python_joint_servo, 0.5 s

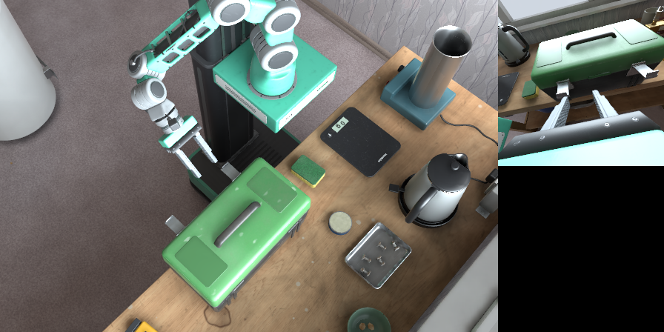R joints 116 -1 46 89 -72 46 -62, 148 -378 171, 75 1 -67, 2 -100 0, 54. Torso joints 588. Camera 715 -762 1591, -30 30 -90, 72 70 -1
arm.servo_j([2.031, -0.016, 0.798, 1.552, -1.259, 0.800, -1.087])
arm.gripper.move(0.054)
torso.move(0.588)

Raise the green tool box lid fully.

arm.servo_j([2.081, -0.181, 0.847, 1.710, -1.242, 0.830, -1.159])
